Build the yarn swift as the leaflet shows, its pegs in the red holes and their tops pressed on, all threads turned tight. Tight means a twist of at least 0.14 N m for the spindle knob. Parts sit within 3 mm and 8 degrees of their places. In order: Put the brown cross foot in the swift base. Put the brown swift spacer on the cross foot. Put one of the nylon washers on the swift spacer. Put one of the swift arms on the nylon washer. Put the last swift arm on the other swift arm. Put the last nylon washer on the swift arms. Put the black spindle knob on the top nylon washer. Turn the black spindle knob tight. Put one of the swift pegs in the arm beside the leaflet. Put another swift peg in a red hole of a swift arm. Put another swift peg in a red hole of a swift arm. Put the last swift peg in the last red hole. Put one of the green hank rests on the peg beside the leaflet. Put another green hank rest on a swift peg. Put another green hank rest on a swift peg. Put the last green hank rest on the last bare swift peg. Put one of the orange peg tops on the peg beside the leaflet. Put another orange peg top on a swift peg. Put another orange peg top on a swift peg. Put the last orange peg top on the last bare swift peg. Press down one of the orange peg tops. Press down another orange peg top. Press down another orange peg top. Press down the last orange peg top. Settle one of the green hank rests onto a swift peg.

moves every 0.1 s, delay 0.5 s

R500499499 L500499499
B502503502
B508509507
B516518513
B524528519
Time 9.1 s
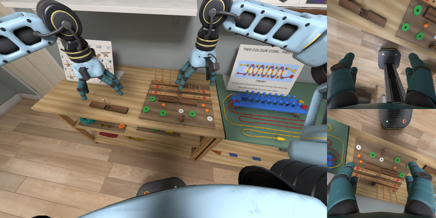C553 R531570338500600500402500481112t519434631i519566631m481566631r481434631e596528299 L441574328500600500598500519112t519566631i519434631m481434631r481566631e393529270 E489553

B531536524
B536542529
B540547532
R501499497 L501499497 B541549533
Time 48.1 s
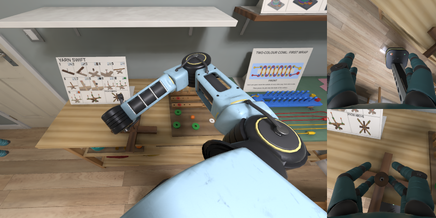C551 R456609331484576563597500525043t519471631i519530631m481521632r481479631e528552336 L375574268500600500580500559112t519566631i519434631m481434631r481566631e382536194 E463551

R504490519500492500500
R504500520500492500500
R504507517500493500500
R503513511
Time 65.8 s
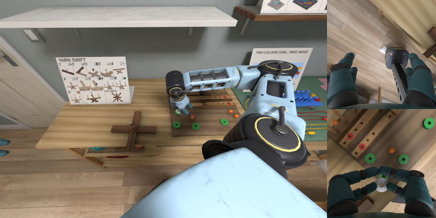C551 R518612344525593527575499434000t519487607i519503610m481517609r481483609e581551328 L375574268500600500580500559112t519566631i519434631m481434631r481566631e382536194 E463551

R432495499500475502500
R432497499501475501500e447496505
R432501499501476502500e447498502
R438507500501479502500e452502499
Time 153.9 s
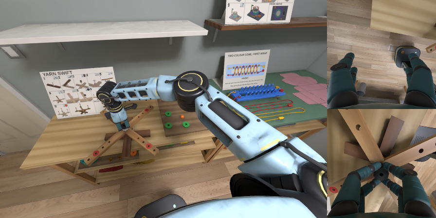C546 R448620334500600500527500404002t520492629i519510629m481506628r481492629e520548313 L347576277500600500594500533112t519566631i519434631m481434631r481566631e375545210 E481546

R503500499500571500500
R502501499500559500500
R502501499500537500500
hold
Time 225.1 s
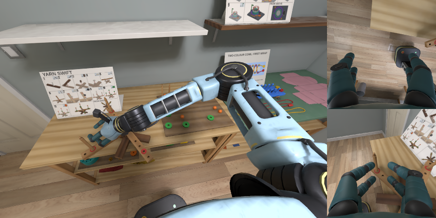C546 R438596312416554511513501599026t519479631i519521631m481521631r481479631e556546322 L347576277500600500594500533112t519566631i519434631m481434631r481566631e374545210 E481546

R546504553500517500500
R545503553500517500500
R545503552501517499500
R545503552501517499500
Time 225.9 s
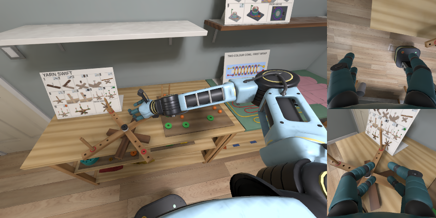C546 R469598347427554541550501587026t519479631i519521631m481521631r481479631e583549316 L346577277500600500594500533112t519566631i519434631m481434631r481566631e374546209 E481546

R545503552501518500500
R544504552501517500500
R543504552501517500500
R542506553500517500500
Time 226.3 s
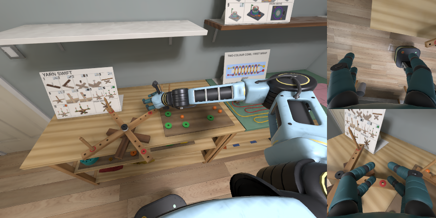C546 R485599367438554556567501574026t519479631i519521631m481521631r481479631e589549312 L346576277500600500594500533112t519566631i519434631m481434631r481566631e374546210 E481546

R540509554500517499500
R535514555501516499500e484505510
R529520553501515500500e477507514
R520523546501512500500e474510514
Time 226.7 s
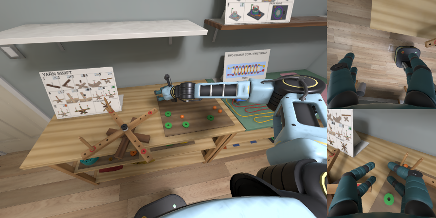C546 R500601385450554568580500559026t519479631i519521631m481521631r481479631e592549311 L346576277500600500594500533112t519566631i519434631m481434631r481566631e374545210 E481546

R510523536501508500500
R502518524
R498511516
R497506508
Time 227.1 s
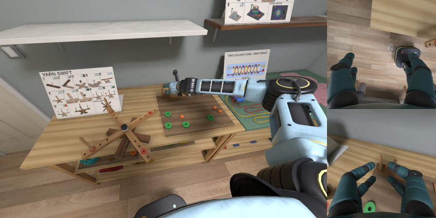C546 R512606404463554575590500544026t519479631i519521631m481521631r481479631e588551313 L346576277500600500594500533112t519566631i519434631m481434631r481566631e374545209 E481546

hold
hold
hold
hold
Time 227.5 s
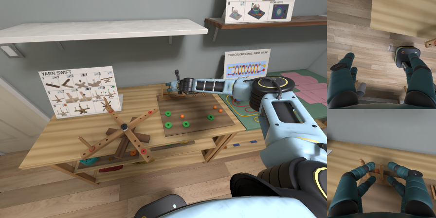C546 R513611412467554577592500540026t519479631i519521631m481521631r481479631e581554316 L346575277500600500594500533112t519566631i519434631m481434631r481566631e374545209 E481546

hold
hold
hold
R500500499
hold
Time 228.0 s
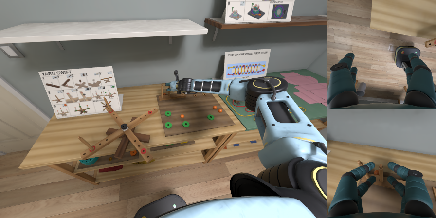C546 R513611413467554578592500539026t519479631i519521631m481521631r481479631e579554317 L346575277500600500594500533112t519566631i519434631m481434631r481566631e374545210 E481546

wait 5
R499502505
R496505511499501500500
R494507515
R494506514
R497503509
R499501503
hold
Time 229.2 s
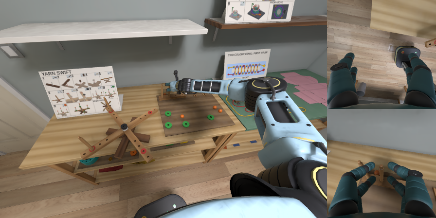C546 R512612414467554577592500539026t519479631i519521631m481521631r481479631e577555318 L346575277500600500594500533112t519566631i519434631m481434631r481566631e374545210 E481546

R501499499
hold
hold
Rm500492500r500508500
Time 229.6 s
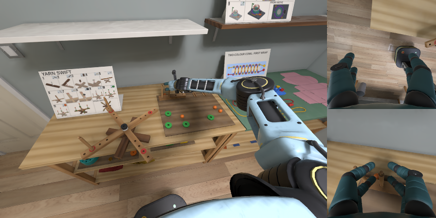C546 R510614419468555577592500539026t519479631i519521631m481521631r481479631e572555319 L346575277500600500594500533112t519566631i519434631m481434631r481566631e374545209 E481546

hold
Rm500491500r500509500
Rm500493500r500507500
hold
Rm500494499r500506499
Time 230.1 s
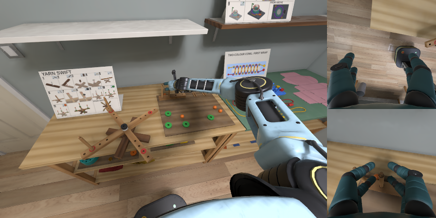C546 R510614419468555577592500539026t519479631i519521631m481518631r481482631e572556320 L346575277500600500594500533112t519566631i519434631m481434631r481566631e374545210 E481546

Rm500491498r500508498
Rm500489496r500511496
Rm500487495r500513495
Rm500486494r500514494
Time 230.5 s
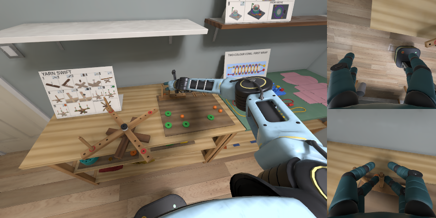C546 R510614419468555577592500539026t519479631i519521631m481513632r481488632e572556320 L346575277500600500594500533112t519566631i519434631m481434631r481566631e374545210 E481546

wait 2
R501493499
R501486499
R501480499
R501477498500499500500
R500470497500498500500
R498463494500496500500
R494457487500494500500e511474495
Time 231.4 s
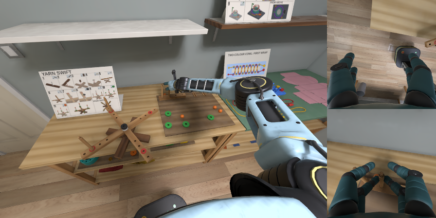C546 R510613419468555577592500539026t519479631i519521631m481511632r481488632e572555319 L346575277500600500594500533112t519566631i519434631m481434631r481566631e374545210 E481546

R489456479500491501500e514473493
R482462467500489500500
R476471458500488500500
R471481450500487500500
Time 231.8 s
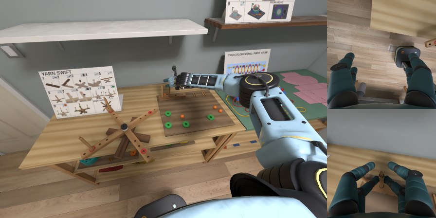C546 R510605418467555577592500540026t519479631i519521631m481511632r481488632e575549319 L346575277500600500594500533112t519566631i519434631m481434631r481566631e374545209 E481546

R468488446500487501500
R467492443500487500500
R466492442500486500500e506494496
R465493442499486500500
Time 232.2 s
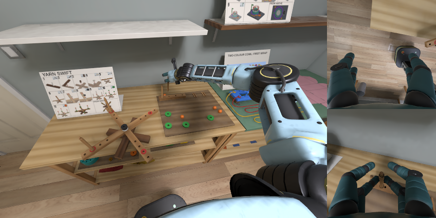C546 R504591409458554573587500550026t519479631i519521631m481511632r481488632e580542316 L346576277500600500594500533112t519566631i519434631m481434631r481566631e374545209 E481546

R466494443499486500500
R467499445499487500500
R470504449500488501500
R476513458500490501500
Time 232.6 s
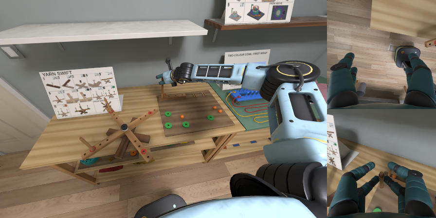C546 R495587393449554567580499560026t519479631i519521631m481511632r481488632e585541314 L346576277500600500594500533112t519566631i519434631m481434631r481566631e374545209 E481546

R484520470
R491522483499496500500
R496520491
R499513496
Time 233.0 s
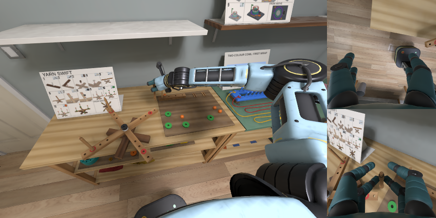C546 R483586375440555559570499572026t519479631i519521631m481511632r481488632e585540314 L346576277500600500594500533112t519566631i519434631m481434631r481566631e374545210 E481546

R501507498
hold
hold
hold
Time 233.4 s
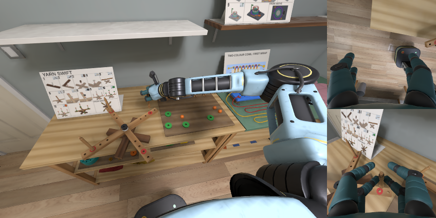C546 R477592365436554554564500577026t519479631i519521631m481511632r481488632e584544315 L346576277500600500594500533112t519566631i519434631m481434631r481566631e374545210 E481546

hold
hold
R501499500
hold
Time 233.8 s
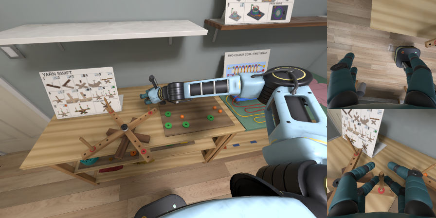C546 R477595365436555553564500577026t519479631i519521631m481511632r481488632e584545315 L346576277500600500594500533112t519566631i519434631m481434631r481566631e374545209 E481546

R502499500
Re499497500
hold
hold
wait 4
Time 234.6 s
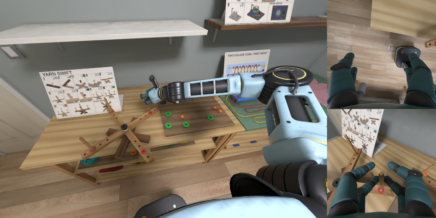C546 R477595365436555553564500577026t519479631i519521631m481511632r481488632e584544315 L346576277500600500594500533112t519566631i519434631m481434631r481566631e374545210 E481546

R503500495
R505500492
R506503492
R504506495
R502509498
R501511499
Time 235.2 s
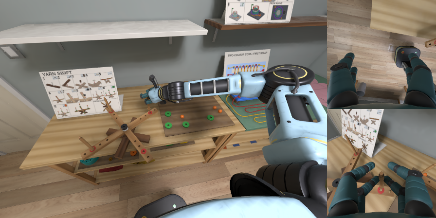C546 R477594365436555553564500577026t519479631i519521631m481511632r481488632e584544315 L346576277500600500594500533112t519566631i519434631m481434631r481566631e374545210 E481546

R501512499
R501512499
R502509499
hold
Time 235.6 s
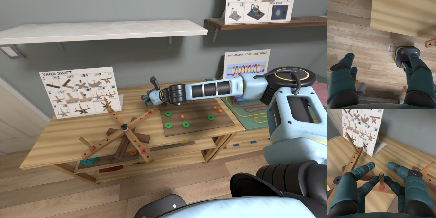C546 R478596363436555553564500577026t519479631i519521631m481511632r481488632e585546314 L346576277500600500594500533112t519566631i519434631m481434631r481566631e374545210 E481546

hold
hold
R501500499
hold
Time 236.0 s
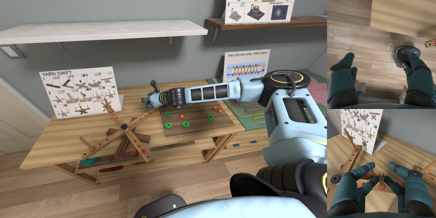C546 R478600363435555553564500577026t519479631i519521631m481511632r481488632e585548315 L346576277500600500594500533112t519566631i519434631m481434631r481566631e374545210 E481546

hold
Rm500499499r500501499
Rm500501500r500499500
Rt500498500i500502500m500502500r500498500
Rt500497500i500503500m500503500r500497500
Rt500501500i500500499
Rt500502500i500499500m500504500r500496500
Rm500508499r500493499
Rm500506499
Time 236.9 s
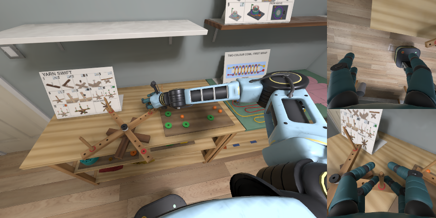C546 R478601363436555553564500577029t519477631i519522631m481514632r481486632e585548315 L346576277500600500594500533112t519566631i519434631m481434631r481566631e374545210 E481546

R505498496r500496499
R511495491
R518492486
R522491481
R526490482e524494484
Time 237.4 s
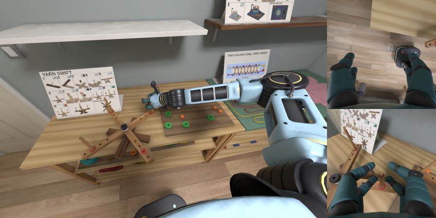C546 R478601363436555553564500577026t519479631i519521631m481521632r481479632e585548315 L346576277500600500594500533112t519566631i519434631m481434631r481566631e374545210 E481546

R529490485500501500500
R529492497500503500500
R528496512500505500500
R524500531500507500500
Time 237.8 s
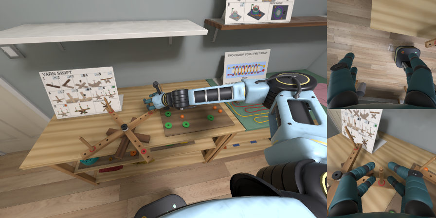C546 R483599359436555554564500577026t519479631i519521631m481521631r481479631e590548312 L346576277500600500594500533112t519566631i519434631m481434631r481566631e374545210 E481546

R521503547500509500500
R518506558500511501500
R517507564501512501500e483499513
R516508566501513500500
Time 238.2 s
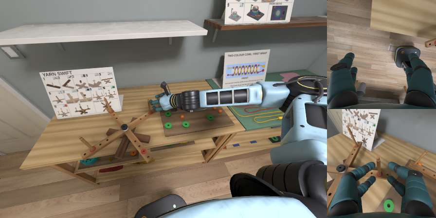C546 R492597357437554555566500575026t519479631i519521631m481521631r481479631e598547306 L346576277500600500594500533112t519566631i519434631m481434631r481566631e374545210 E481546

R516509566501513500500
R512513565501513500500
R507520562501512500500
R500526553501510500500
